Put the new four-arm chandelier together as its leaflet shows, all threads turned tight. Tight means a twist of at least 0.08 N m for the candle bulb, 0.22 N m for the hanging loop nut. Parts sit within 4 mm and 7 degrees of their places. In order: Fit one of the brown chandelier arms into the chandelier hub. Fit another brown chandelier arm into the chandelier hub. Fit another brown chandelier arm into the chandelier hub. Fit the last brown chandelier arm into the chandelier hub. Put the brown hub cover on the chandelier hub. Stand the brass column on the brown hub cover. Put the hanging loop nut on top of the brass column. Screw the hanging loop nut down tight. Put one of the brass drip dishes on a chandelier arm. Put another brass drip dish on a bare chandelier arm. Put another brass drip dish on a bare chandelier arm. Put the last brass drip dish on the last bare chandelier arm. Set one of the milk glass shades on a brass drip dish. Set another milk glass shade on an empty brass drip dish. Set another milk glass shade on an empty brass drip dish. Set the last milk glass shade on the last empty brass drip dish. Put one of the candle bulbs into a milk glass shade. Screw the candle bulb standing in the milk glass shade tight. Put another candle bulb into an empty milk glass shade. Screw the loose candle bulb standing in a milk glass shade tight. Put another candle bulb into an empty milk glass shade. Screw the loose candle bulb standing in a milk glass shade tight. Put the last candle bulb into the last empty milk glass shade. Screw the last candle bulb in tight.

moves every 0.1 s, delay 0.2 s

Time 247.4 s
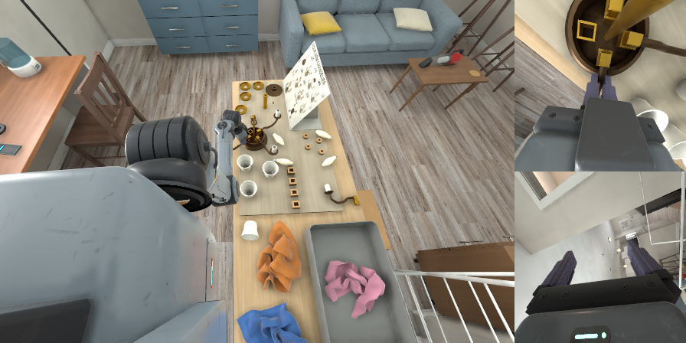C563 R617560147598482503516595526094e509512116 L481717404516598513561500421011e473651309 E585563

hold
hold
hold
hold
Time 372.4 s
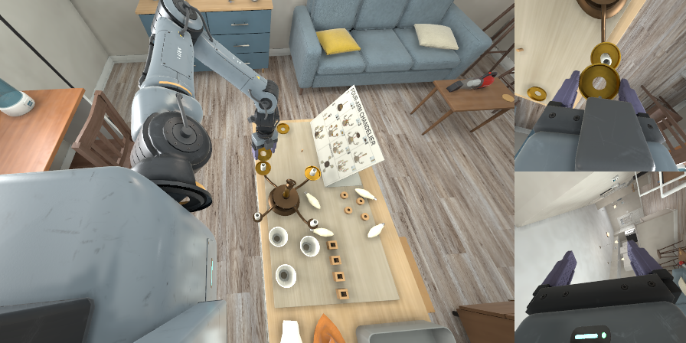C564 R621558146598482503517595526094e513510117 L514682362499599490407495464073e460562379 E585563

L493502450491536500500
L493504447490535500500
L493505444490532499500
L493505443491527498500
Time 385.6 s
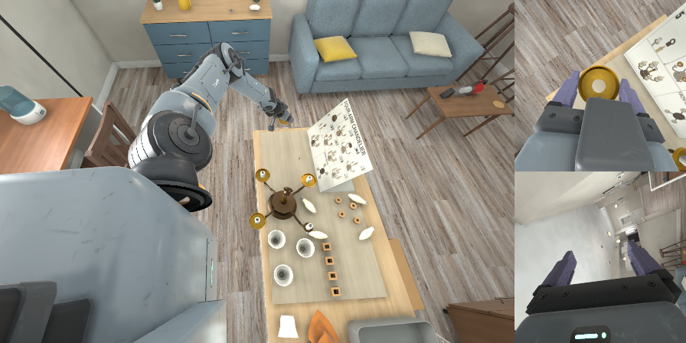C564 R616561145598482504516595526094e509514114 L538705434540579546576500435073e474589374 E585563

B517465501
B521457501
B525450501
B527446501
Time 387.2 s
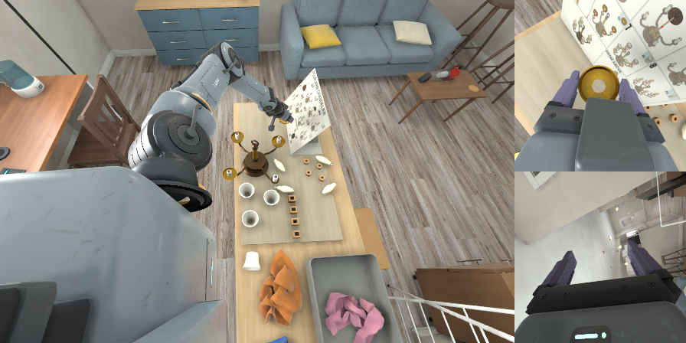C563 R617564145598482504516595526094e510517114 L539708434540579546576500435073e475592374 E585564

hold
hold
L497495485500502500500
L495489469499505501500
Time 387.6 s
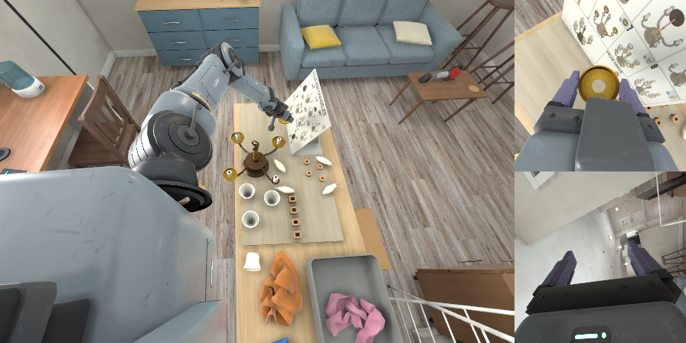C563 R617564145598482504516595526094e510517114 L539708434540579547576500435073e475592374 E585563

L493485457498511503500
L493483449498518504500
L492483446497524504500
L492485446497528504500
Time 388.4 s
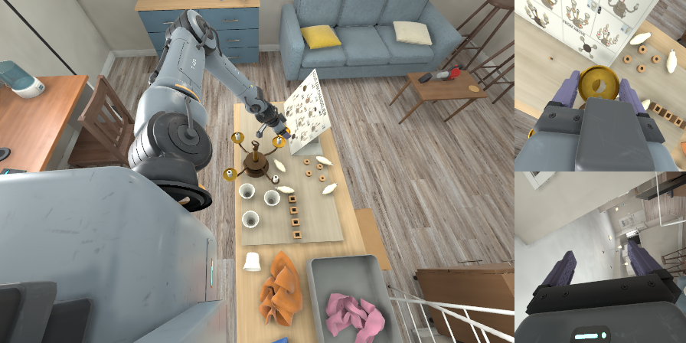C563 R617564145598482504516595526094e510517114 L534697399550584521537501407073e458575377 E585563

L492512446499531496500
L491517446499528495500
L491518447499522495500
L491518450500517496500
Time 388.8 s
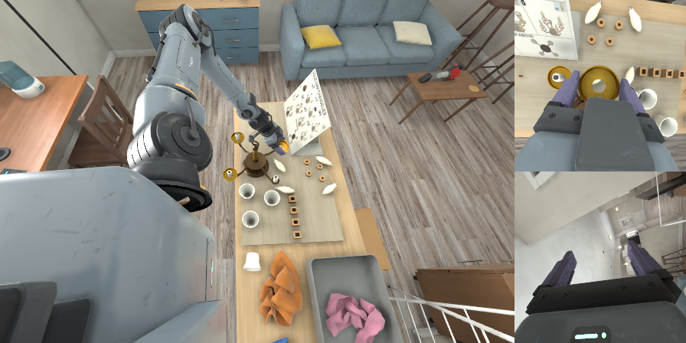C563 R617564145598482504516595526094e510517114 L531699376555583494489500401073e457574376 E585563

L493519458500510498500
L494521466500504499500
L495522478
L497521488
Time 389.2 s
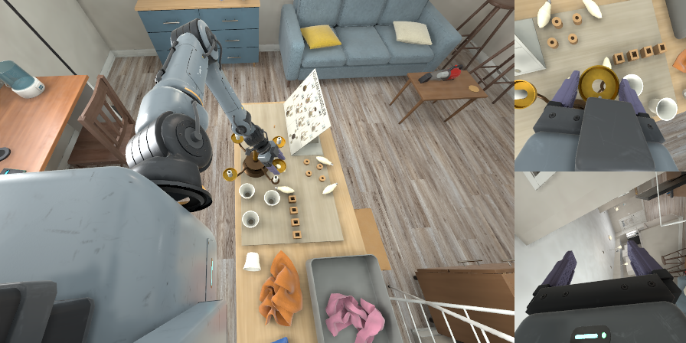C563 R617564145598482504516595526094e510517114 L527707354556580478464500407073e461581376 E585563

L499513495
hold
hold
hold
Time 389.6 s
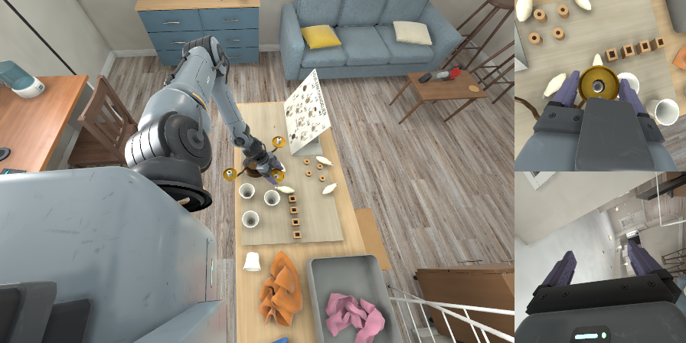C563 R617564145598482504516595526094e510517114 L526715347557579478463501407073e465588375 E585563

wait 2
L500499501
hold
L500500501
hold
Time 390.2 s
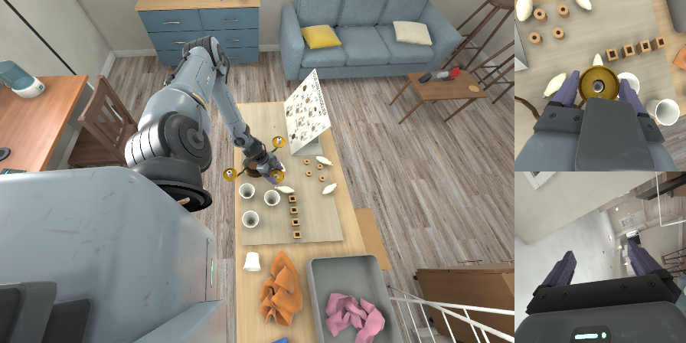C563 R617564145598482504516595526094e510517114 L526715348556580478463501407073e465588375 E585563

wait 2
L499501500
L499503500
L499505500e506504499
L499506500
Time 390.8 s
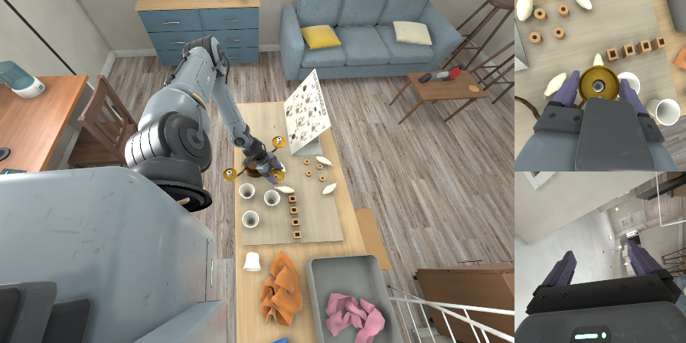C563 R617564145598482504516595526094e510517114 L526716348556580478463501407073e465588375 E585563

L501505500
L499506500
L500505500
L500505500
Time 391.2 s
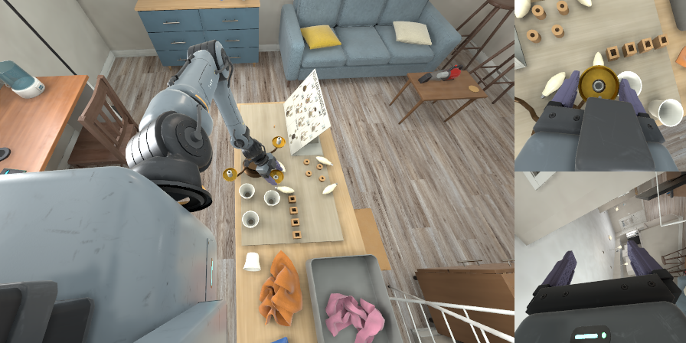C563 R617564145598482504516595526094e510517114 L525718348556580478463501407073e467590375 E585563

L500505501
L500506500
L500506500
L500505500
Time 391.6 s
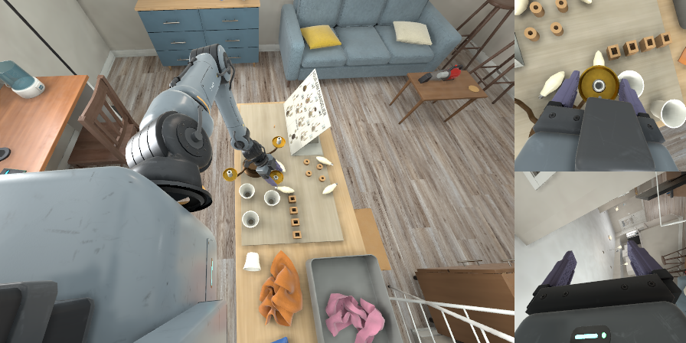C563 R617564145598482504516595526094e510517114 L525721348556580478463501407073e468592374 E585563

L500505500
L500505500
L500506500
L500506500
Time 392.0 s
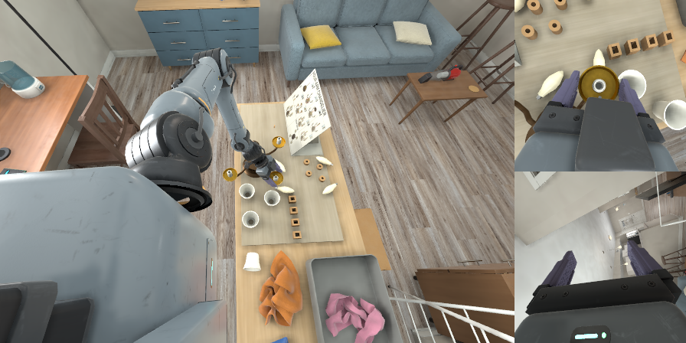C563 R617564145598482504516595526094e510517114 L525723348556580478463501407073e469595374 E585563

L500505500
L500505500
L500506501
L500506500
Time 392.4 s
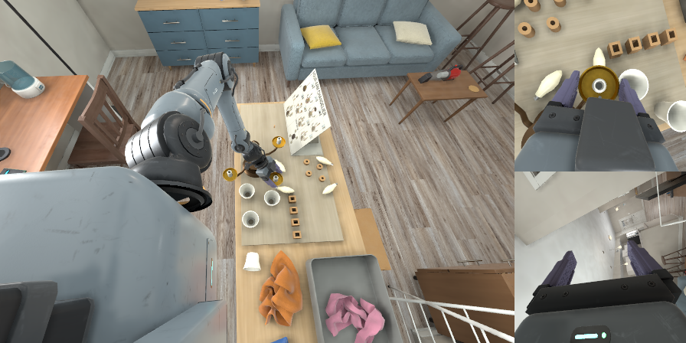C563 R617564145598482504516595526094e510517114 L525726348556580478463501407073e470597373 E585563

L500505500
hold
hold
hold
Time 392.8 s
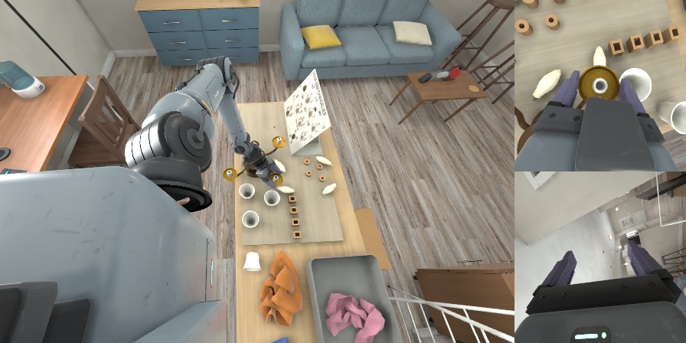C563 R617564145598482504516595526094e510517114 L525728348556580478463501407073e471599372 E585563

L500500500500500500520
hold
hold
hold
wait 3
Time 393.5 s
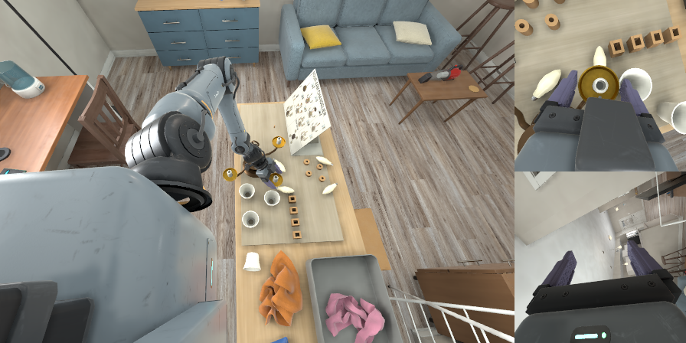C563 R617564145598482504516595526094e510517114 L525728348556580478463501407088e471599372 E585563

hold
L500492500
L500478500
L493467499500500502500
L482463494501499506500
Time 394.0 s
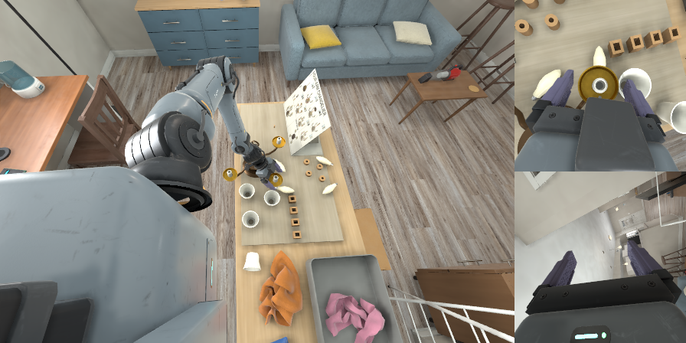C563 R617564145598482504516595526094e510517114 L525727348556580478463501407093e470598373 E585563

L473473491503497513500
L468491490504495519500
L467504490505494523500
L468508492506493524500
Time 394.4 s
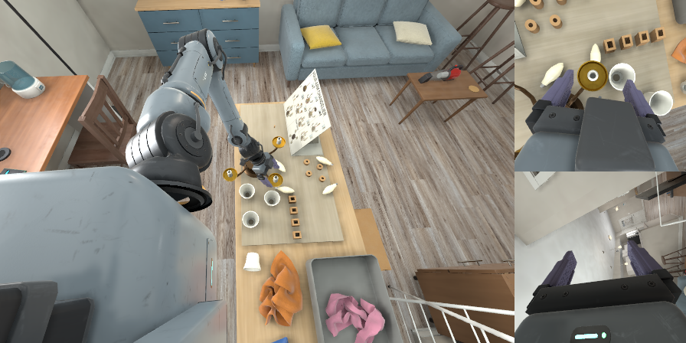C563 R617565145598482504516595526094e510517114 L518713346548586482465499406093e462583376 E585563

L468509493507493523500
L467509492507494522500
L467510491506495517500
L468513490504497510500
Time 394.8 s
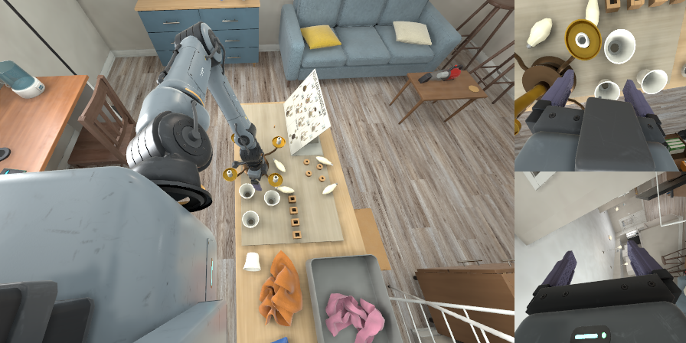C563 R617564145598482504516595526094e510517114 L504715342518598493476497403093e463582376 E585563

L471516491502499506500
L479517493
L489513496
L495507498
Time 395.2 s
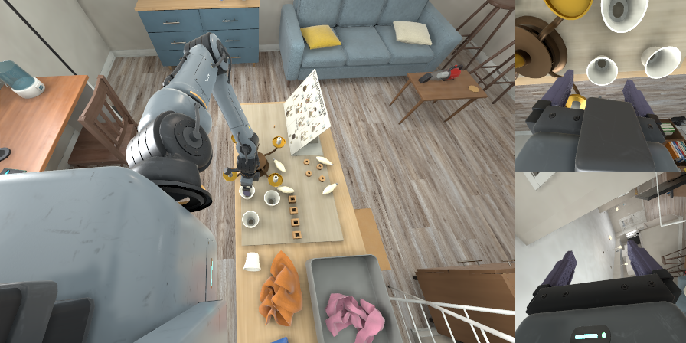C563 R617564145598482504516595526094e510517114 L490720338500600499481500402093e466588375 E585563

hold
L500500500
hold
L500507500
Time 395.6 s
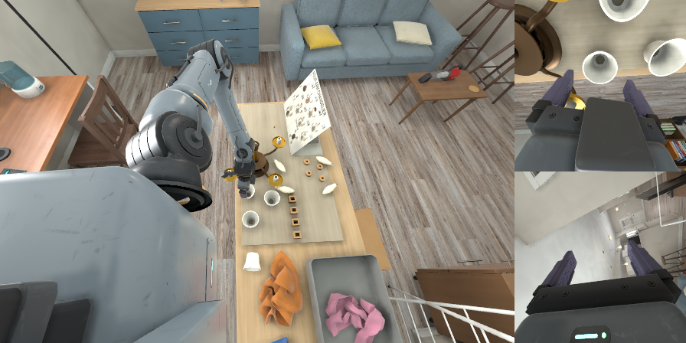C563 R617564145598482504516595526094e510517114 L487724337500600500481500402093e467590375 E585563

L500519500e513514496
L500527499
L502528500
L499525500
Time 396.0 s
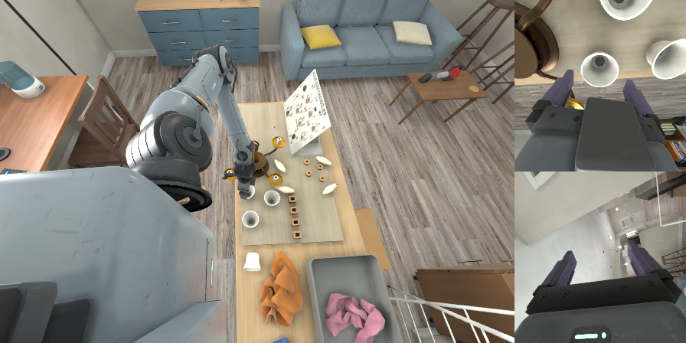C563 R617564145598482504516595526094e510517114 L487730337500600500481499402093e470593374 E585563

L500519500
L500512500
L500505500
hold
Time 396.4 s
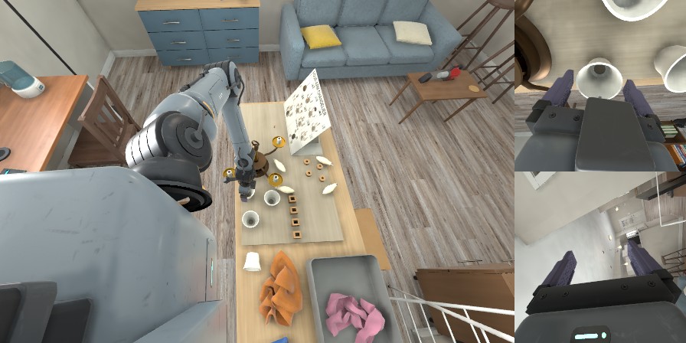C563 R617564145598482504516595526094e510517114 L487739337500600500481500402093e474601371 E585563

hold
L501500500500500500495
hold
hold
hold
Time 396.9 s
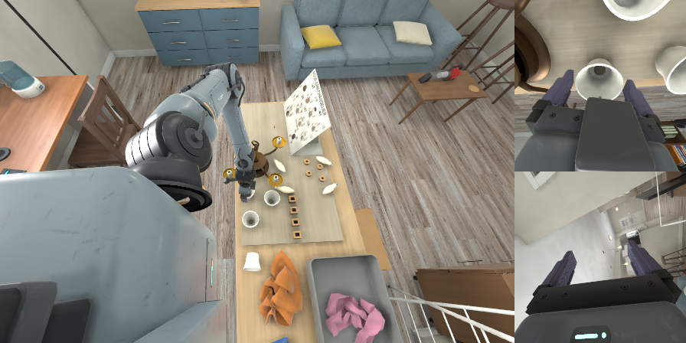C563 R617564145598482504516595526094e510517114 L487740337500600500481500402093e475602371 E585563

L500500500500500500495
hold
L500500500500500500495
hold
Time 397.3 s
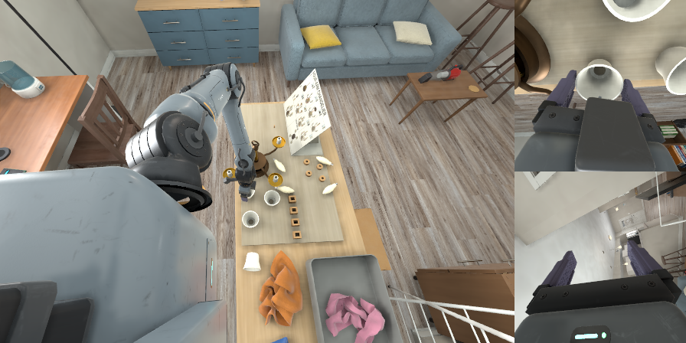C563 R617564145598482504516595526094e510517114 L487740337500600500481500402083e475602371 E585563

L500500500500500500495
hold
hold
hold
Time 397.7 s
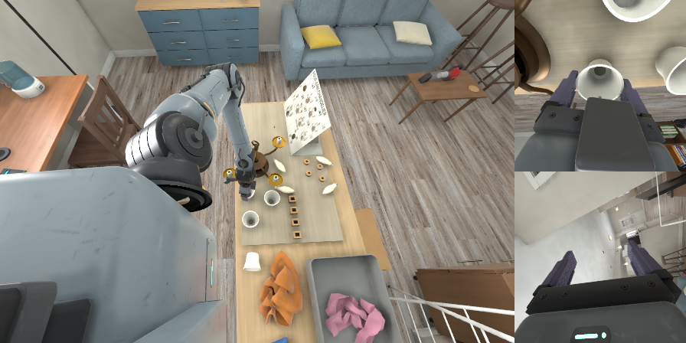C563 R617564145598482504516595526094e510517114 L487740337500600500481500402079e475602371 E585563

L500492500500500500505
L500479500
L498466502500502500500
L496456504500507500500
L493455507500517500500
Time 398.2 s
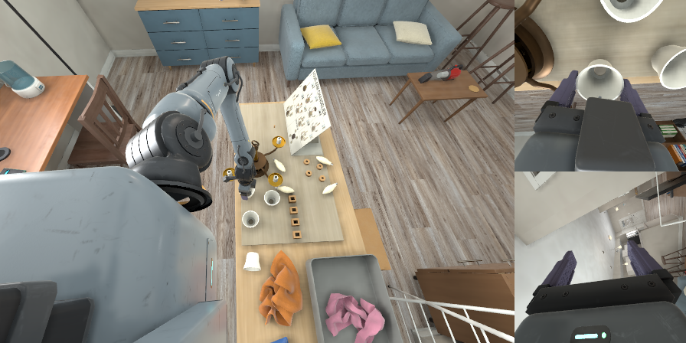C563 R617564145598482504516595526094e510517114 L487734337500600500480500402079e473599372 E585563

L488462510500530500500
L484471513500538499500
L481477516501540499500
L480481518501538500500
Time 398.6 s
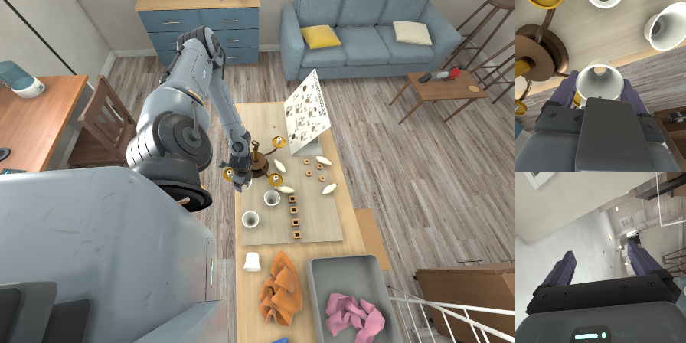C563 R617564145598482504516595526094e510517114 L483716340500600500449500414079e463583376 E585563

L479483519500534500500
L477484520500525500500
L476485520500513500500e478477495
L479491518500505500500e485483496
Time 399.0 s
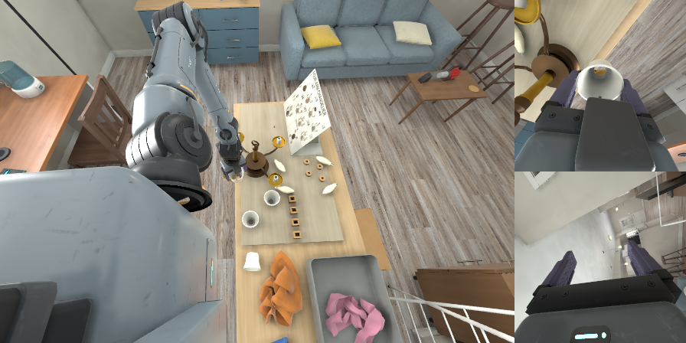C563 R617564145598482504516595526094e510517114 L474708348501600500412501453079e453571376 E585563

L484500514e494494498
L490504509
L496502504
hold
